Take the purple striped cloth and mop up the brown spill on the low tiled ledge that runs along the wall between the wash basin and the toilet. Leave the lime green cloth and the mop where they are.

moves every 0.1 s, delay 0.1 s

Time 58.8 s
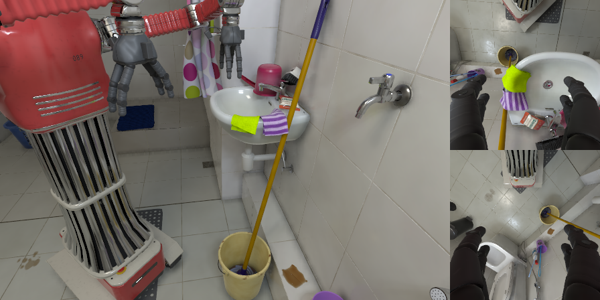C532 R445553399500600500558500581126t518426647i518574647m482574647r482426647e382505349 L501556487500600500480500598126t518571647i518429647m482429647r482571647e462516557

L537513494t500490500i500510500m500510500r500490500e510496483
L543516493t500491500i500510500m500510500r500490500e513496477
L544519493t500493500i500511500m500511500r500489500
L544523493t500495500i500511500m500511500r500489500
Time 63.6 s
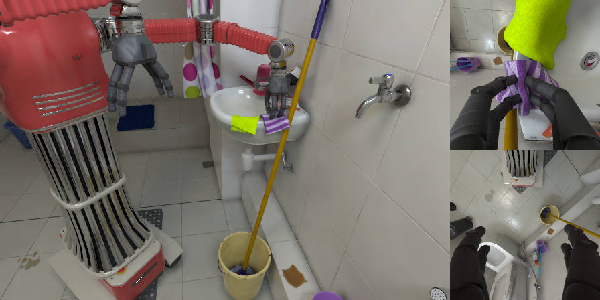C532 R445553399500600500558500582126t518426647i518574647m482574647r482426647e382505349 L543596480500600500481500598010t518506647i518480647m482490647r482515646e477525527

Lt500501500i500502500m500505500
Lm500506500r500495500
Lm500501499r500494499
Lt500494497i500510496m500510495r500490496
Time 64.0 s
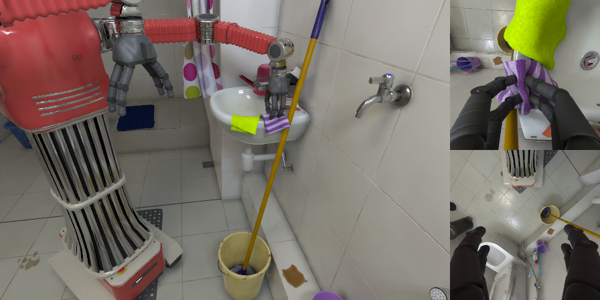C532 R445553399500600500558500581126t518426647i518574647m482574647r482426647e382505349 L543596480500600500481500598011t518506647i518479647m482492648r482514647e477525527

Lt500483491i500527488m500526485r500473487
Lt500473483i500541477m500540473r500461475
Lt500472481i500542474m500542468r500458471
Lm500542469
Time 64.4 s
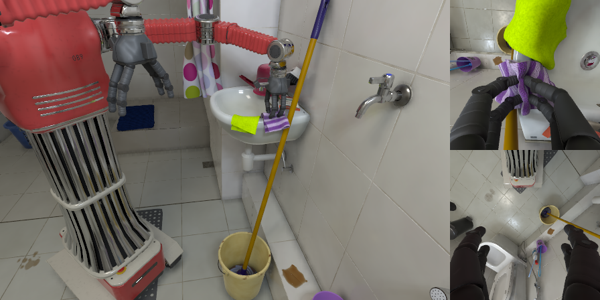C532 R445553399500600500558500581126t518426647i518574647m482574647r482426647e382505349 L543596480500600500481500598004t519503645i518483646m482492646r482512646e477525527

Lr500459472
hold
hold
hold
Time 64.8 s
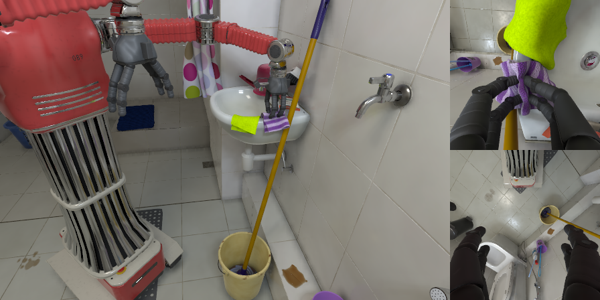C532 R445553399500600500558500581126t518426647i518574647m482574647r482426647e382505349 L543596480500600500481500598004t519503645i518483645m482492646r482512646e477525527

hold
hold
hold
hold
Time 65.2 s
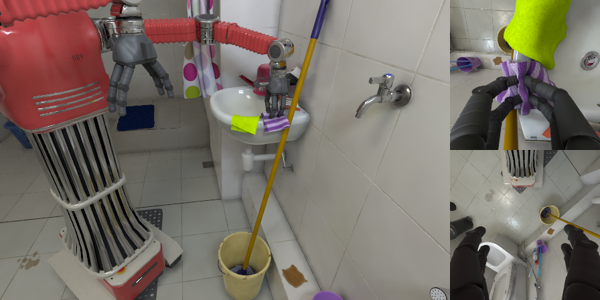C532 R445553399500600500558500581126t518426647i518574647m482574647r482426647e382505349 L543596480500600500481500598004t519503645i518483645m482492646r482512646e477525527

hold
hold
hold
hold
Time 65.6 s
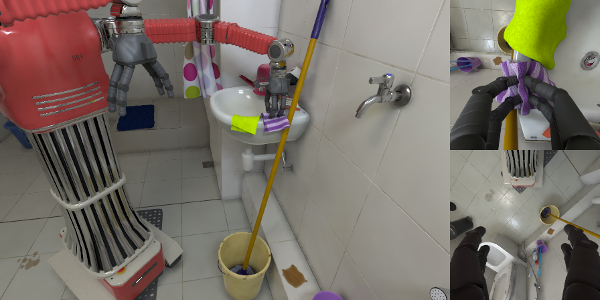C532 R445553399500600500558500581126t518426647i518574647m482574647r482426647e382505349 L543596480500600500481500598004t519503645i518483645m482492646r482512646e477525527

hold
hold
L499501502
L498493501500499500500
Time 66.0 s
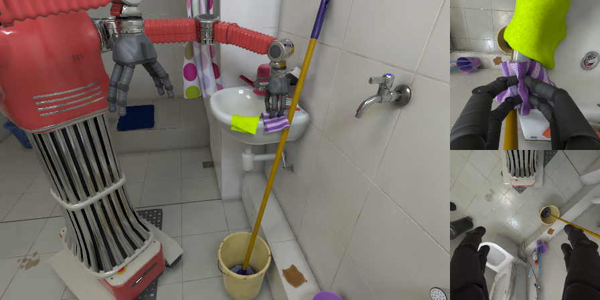C532 R445553399500600500558500581126t518426647i518574647m482574647r482426647e382505349 L543596480500600500481500598004t519503645i518483645m482492646r482512646e477525527

L496483500
L494470499i500540475
L492461498500499500500
L491458498
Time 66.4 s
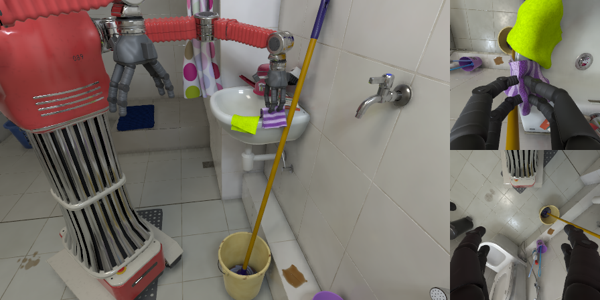C532 R446553399500600500558500581126t518426647i518574647m482574647r482426647e382505349 L541586480500600500479500598004t519503645i518484645m482493646r482512646e476521529

L492460496500498500500
L491462489499497498500
L490466480498494496500e498485500
L489478468497491493500e499489497
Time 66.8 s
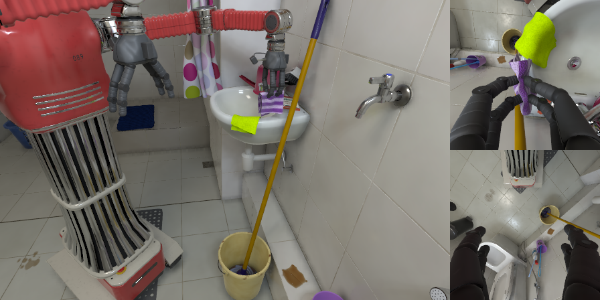C532 R446553399500600500558500581126t518426647i518574647m482574647r482426647e382505349 L538572476502600499476502597004t519503645i518484645m482493646r482512646e475517530

L490491457495488490500e501494493
L490501451494487489500e502498490
L493502451494487489500e503498485
L496508453493486489500e504502482
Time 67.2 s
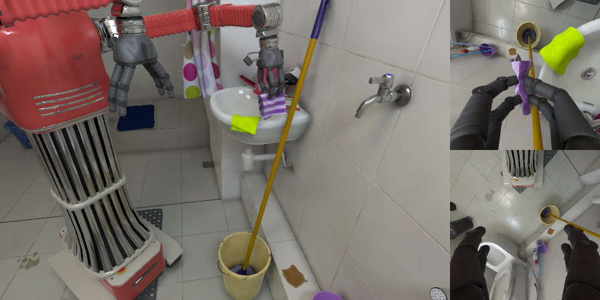C532 R446553399500600500558500581126t518426647i518574647m482574647r482426647e382505349 L535570456519598494460514590003t518503645i518483645m482492646r482511646e476514526

L501512456493486489500e504504480
L507520459492487489500e505507477
L512525460491487488500
L517531464491487489500
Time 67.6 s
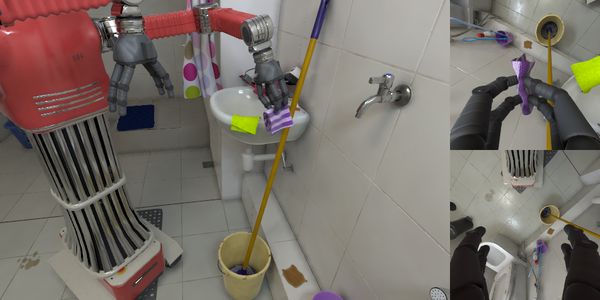C532 R446553399500600500558500582126t518426647i518574647m482574647r482426647e382505349 L538577438536593489447530579003t518503645i518483646m482492647r482511646e478516516

L521534467491488489500
L522534470491489490500
L520531473492490491500
L516524479493492492500
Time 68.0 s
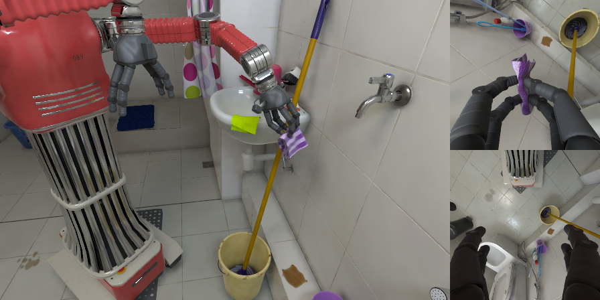C532 R446553399500600500558500581126t518426647i518574647m482574647r482426647e382505349 L546590426548586486441545567003t517503645i518483646m482492647r482511646e479523507

L512518485495494494500
L507509494
hold
L500497501499499499500
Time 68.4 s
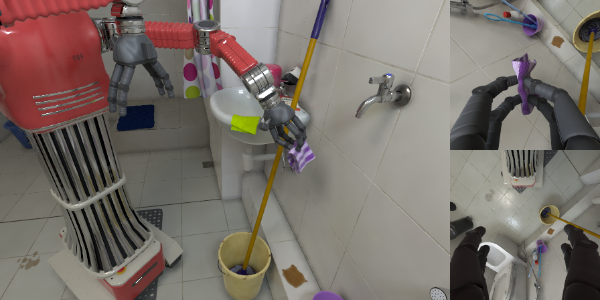C532 R446553399500600500558500582126t518426647i518574647m482574647r482426647e382505349 L551597420555582485440552561003t517502645i518483646m482492647r482511646e478529499

hold
hold
hold
hold
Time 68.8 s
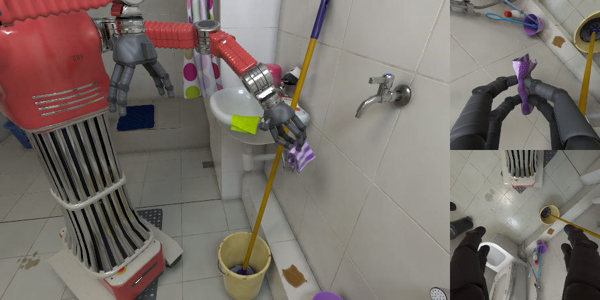C532 R446553399500600500558500581126t518426647i518574647m482574647r482426647e382505349 L551596420555582484440552560003t517502645i518483646m482492647r482511646e478529499

L500498501
hold
L500498501
Le500496499
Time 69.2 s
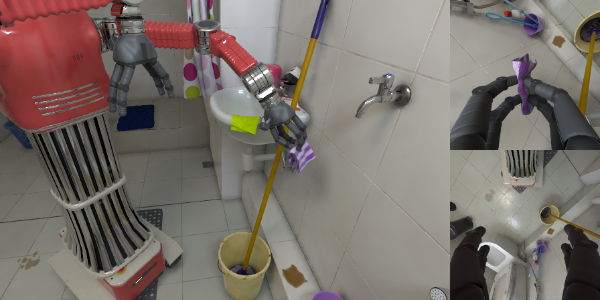C532 R446553399500600500558500581126t518426647i518574647m482574647r482426647e382505349 L551596420556582484440552560003t517502645i518483646m482492647r482511646e478529499

hold
hold
hold
hold
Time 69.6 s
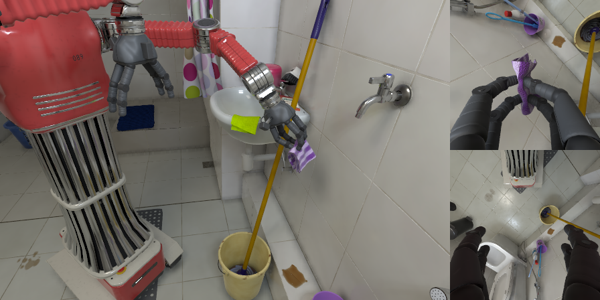C532 R446553399500600500558500582126t518426647i518574647m482574647r482426647e382505349 L551596420556582484440552560003t517502645i518483646m482492647r482511646e478528499

hold
hold
hold
Le500510503
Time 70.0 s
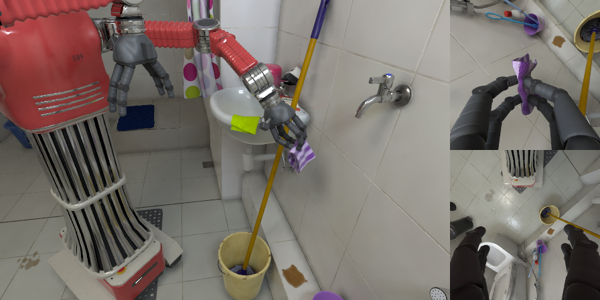C532 R446553399500600500558500582126t518426647i518574647m482574647r482426647e382505349 L551596420556582484440552560003t517502645i518483646m482492647r482511646e479528499

Le500518504
Le499522506
Le499521503
Le498522502
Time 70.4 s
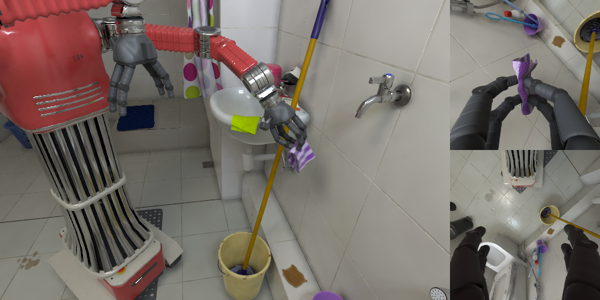C532 R446553399500600500558500582126t518426647i518574647m482574647r482426647e382505349 L551596420555582484440552560003t517502645i518483646m482492647r482511646e478533500

Le497522501
Le497522500
Le496522499
Le496522498
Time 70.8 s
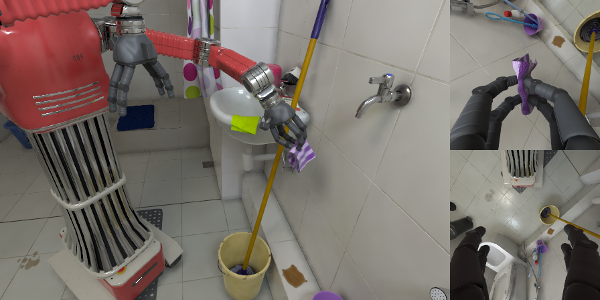C532 R446553399500600500558500582126t518426647i518574647m482574647r482426647e382505349 L551596420555582484440552560003t517502645i518483646m482492647r482511646e477542500

Le495521497
Le495520496
Le494520495
Le493521494
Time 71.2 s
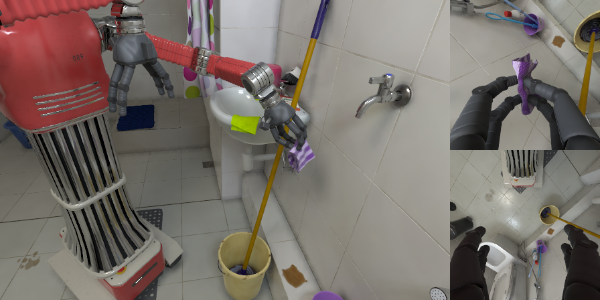C532 R446553399500600500558500581126t518426647i518574647m482574647r482426647e382505349 L551596420555582484440552560003t517502645i518483646m482492647r482511646e475553499

Le492521493
L499498500e491520491
Le491520490
Le491519489
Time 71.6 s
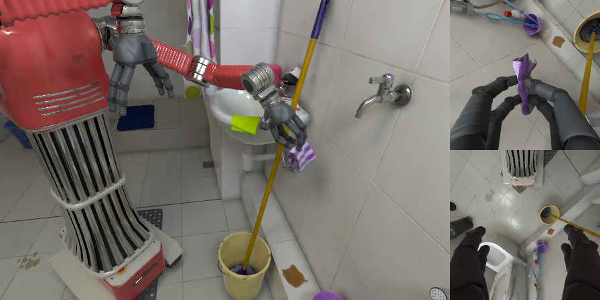C532 R446552399500600500558500581126t518426647i518574647m482574647r482426647e382505349 L551596420555582484440552560003t517502645i518483646m482492647r482511646e472559496

Le490519488
Le489517487
Le488517486
Le488515485
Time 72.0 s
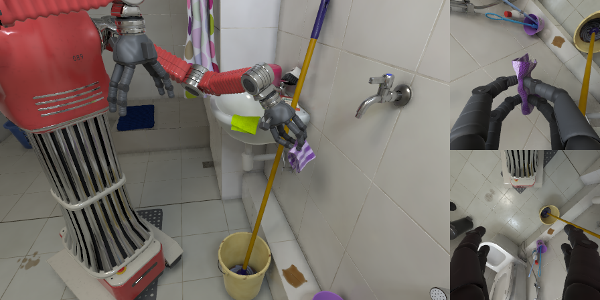C532 R446552399500600500558500581126t518426647i518574647m482574647r482426647e382505349 L551596420555582484440552560003t517502645i518483646m482492647r482511646e467569490

Le488515484
Le487513483
Le487512481
Le486510481
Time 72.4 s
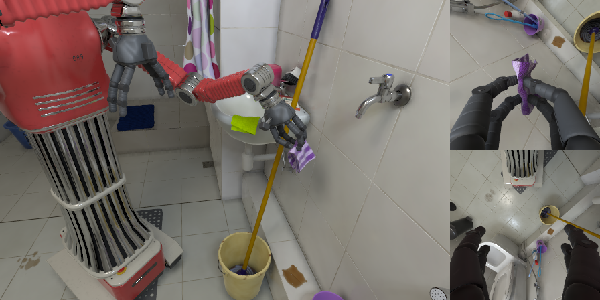C532 R446553399500600500558500582126t518426647i518574647m482574647r482426647e382505349 L551596420555582484440552560003t517502645i518483646m482492647r482511646e463573485

Le486509481
Le490506486
hold
hold
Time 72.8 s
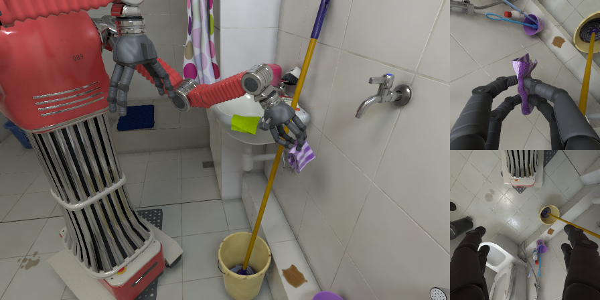C532 R446553399500600500558500582126t518426647i518574647m482574647r482426647e382505349 L551596420555582484440552560003t517502645i518483646m482492647r482511646e458576478

hold
hold
hold
hold
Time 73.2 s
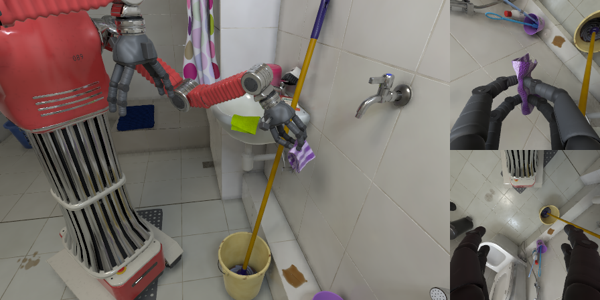C532 R446553399500600500558500582126t518426647i518574647m482574647r482426647e382505349 L551596420556582484440552560003t517502645i518483646m482492647r482511646e458576477

hold
R499501501e502506500 L499501501
R499504501e503514499 L499504501e500507499
R500509500e504520498 L500509500e500511499
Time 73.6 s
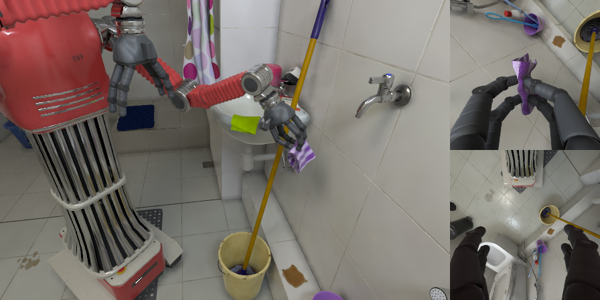C532 R446553399500600500558500581126t518426647i518574647m482574647r482426647e382506348 L551597420556582484440552560003t517502645i518483646m482492647r482511646e458577478

R500512500e504523498 L500512500e500515499
R499514500e504525498 L499514500e501519499
R499517501e505528497 L499517501e501523500
R499521500e505531497 L499521500e501525500
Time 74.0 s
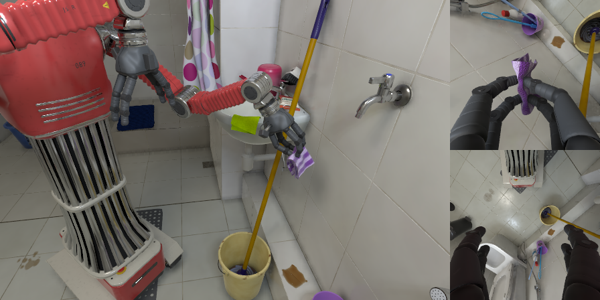C532 R446559399500600500558500582126t518426647i518574647m482574647r482426647e384515348 L551603420555582484440552560003t517502645i518483646m482492647r482511646e458583477

R500525501e505533497 L499525500e501526500
R500524501e505531497 L499524501e501526500
R499522501e505529497 L499522501e501525500
R499518500e504526497 L500518501e502523499
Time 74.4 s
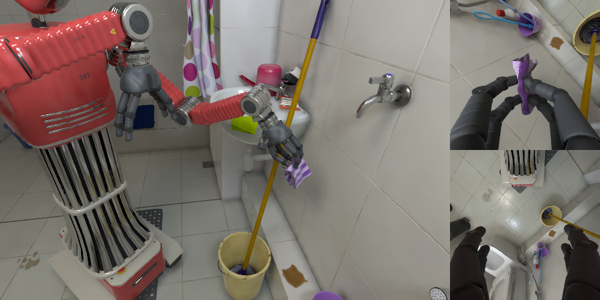C532 R446570399500600500558500582126t518426647i518574647m482574647r482426647e386528346 L551614420555582484440552560003t517502645i518483646m482492647r482511646e459593477

R499517500e504524497 L500517500e502522499
R499517501e505524497 L499517501e503523499
R499519501500500501500e505525497 L499519501e502524499
R500519500e505525497 L500518500e503524499
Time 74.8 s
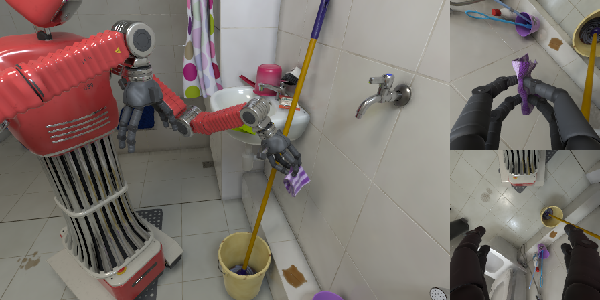C532 R446578399500600500558500582126t518426647i518574647m482574647r482426647e388539345 L551622420555582485440552560003t517502645i518483646m482492647r482511646e459603477

R500520500e505527497 L500520500500500500500e503525499
R499519501e505527496 L499519501e503525499
R499519501e505526496 L499520501e502525499
R499518501e505525496 L499518501e503524499
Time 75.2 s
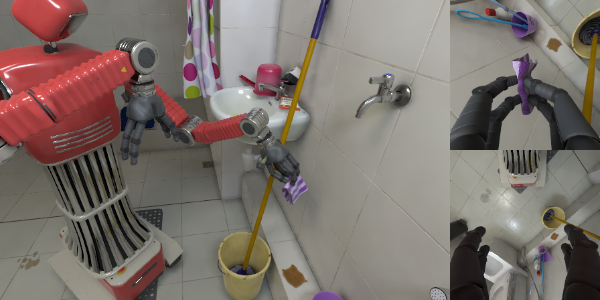C532 R446587399499600500558500581126t518426647i518574647m482574647r482426647e390550344 L551631420555582485440552560003t517502645i518483646m482492647r482511646e460614477

R500518500e505525496 L499518500e503524499
R499519500e505526496 L499519501e503525499
R499519500e505525496 L500519500e503524499
R499520501e505526496 L500519501e503525499
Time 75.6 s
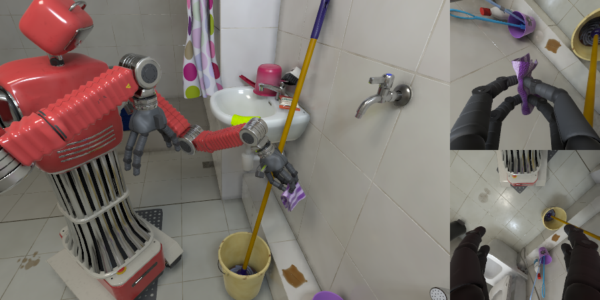C532 R446595398499600500558500581126t518426647i518574647m482574647r482426647e392560343 L551640420555582485440552560003t517502645i518483646m482492647r482511646e461624477

R500519501501500500500e506525496 L500518500500499500500e503524499
R500519501e506526496 L499519501e503526499
R500521500e506527496 L499521500e503527499
R499520500e507527497 L499520501e503527499
